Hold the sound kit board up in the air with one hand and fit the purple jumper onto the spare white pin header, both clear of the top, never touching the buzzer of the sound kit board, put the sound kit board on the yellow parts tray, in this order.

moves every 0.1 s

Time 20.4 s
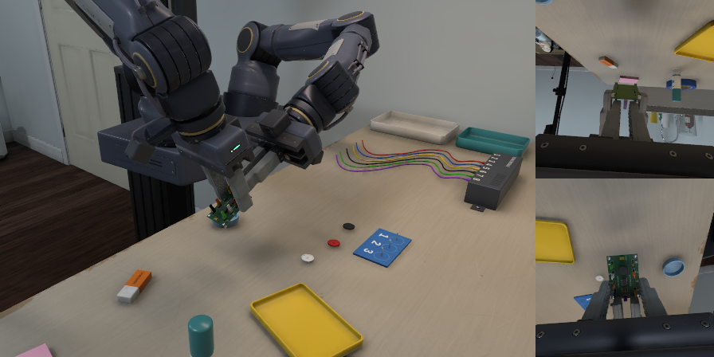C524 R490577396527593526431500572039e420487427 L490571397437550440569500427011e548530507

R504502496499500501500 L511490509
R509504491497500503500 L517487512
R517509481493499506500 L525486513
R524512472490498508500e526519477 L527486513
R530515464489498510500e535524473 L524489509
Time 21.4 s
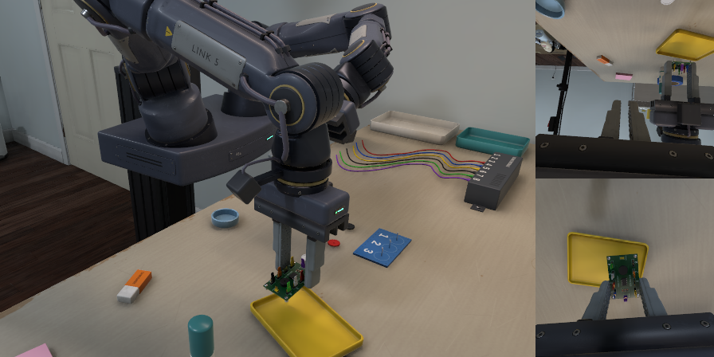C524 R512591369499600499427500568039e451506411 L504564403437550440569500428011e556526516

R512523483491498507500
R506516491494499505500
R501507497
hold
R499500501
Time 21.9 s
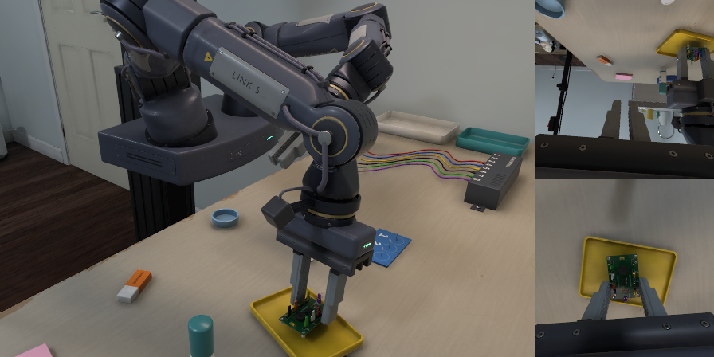C524 R516599364491599490426500567039e460511409 L504564403437550440569500428011e556526516

hold
hold
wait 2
R500501502
R500503501
R500505501
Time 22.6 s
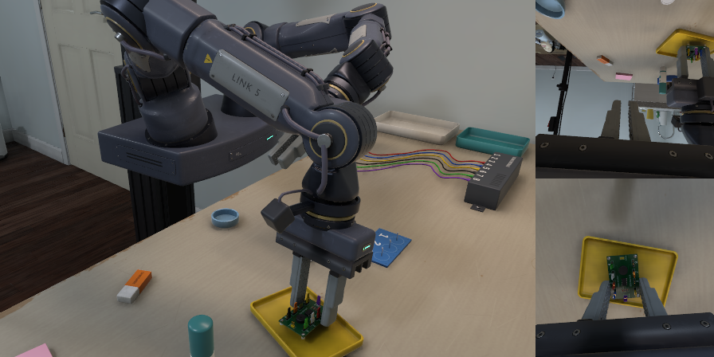C524 R516600364491599490426500567039e460511409 L504564403437550440569500428011e556526516

R499504501
R499503501
R499502501
R500501502
R500501502
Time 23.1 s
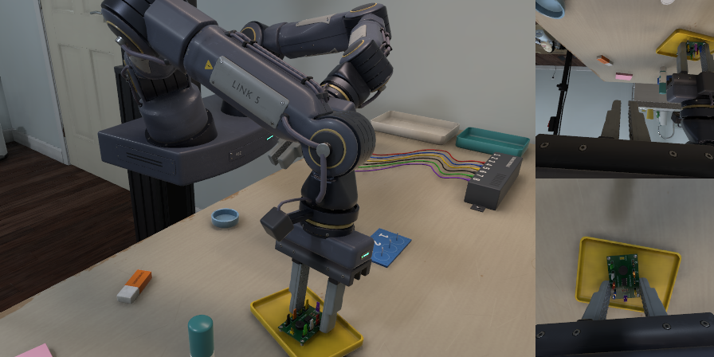C524 R516602364491599490426500567039e460512409 L504564403437550440569500428011e556526516

hold
R500501501
R500499501
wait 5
R500499502500499500511
hold
hold
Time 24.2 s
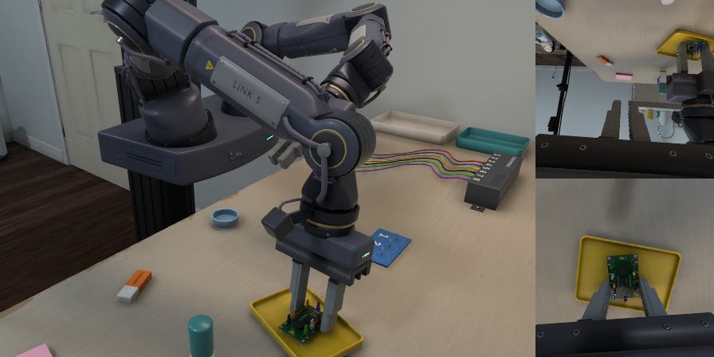C524 R516602364491599490425500566039e460512409 L504564403437550440569500428011e556526516

hold
hold
hold
R499496501
R499492501
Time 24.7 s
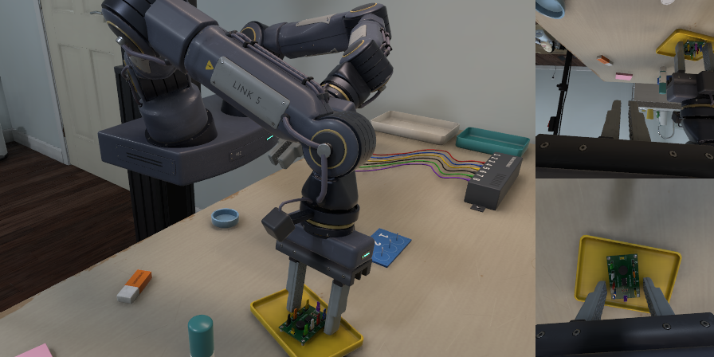C524 R516602364491599490425500566050e460512409 L504564403437550440569500428011e556526516

R500484501
R501473502
R502463503
R501456503
R501460503
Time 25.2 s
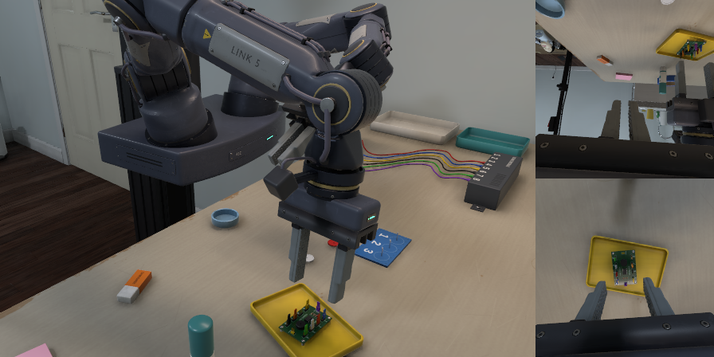C524 R517588365491599490425500566050e459505412 L504564403437550440569500427011e556526516

R501470503
R501484503
R501492502
R500497501
hold
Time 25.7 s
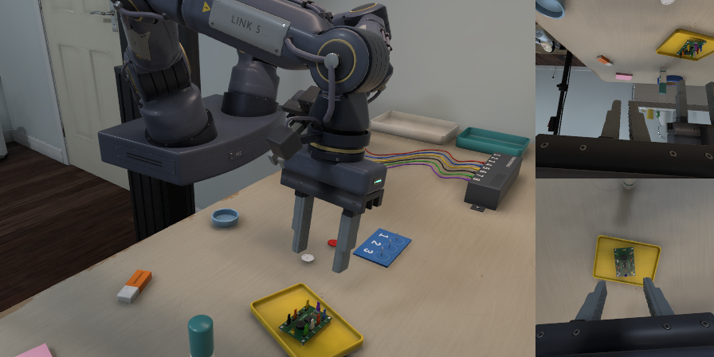C524 R517580365491599490425500566050e459502414 L504564403437550440569500428011e556526516

hold
hold
hold
hold
hold
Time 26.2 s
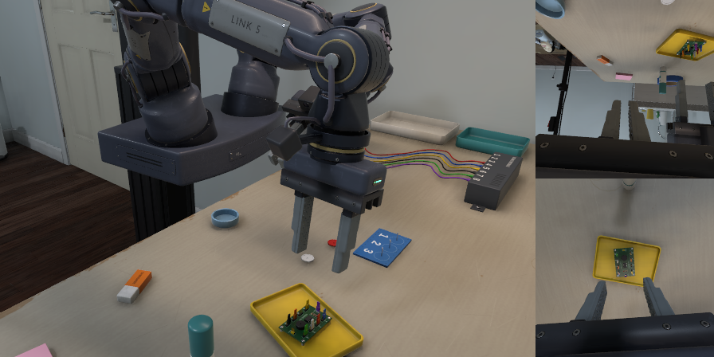C524 R517580365491599490425500566050e459502414 L504564403437550440569500428011e556526516

hold
hold
hold
hold
hold
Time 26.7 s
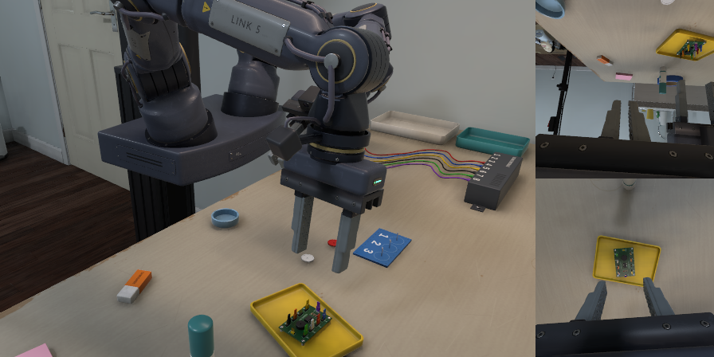C524 R517580365491599490425500566050e459502414 L504564403437550440569500428011e556526516

done
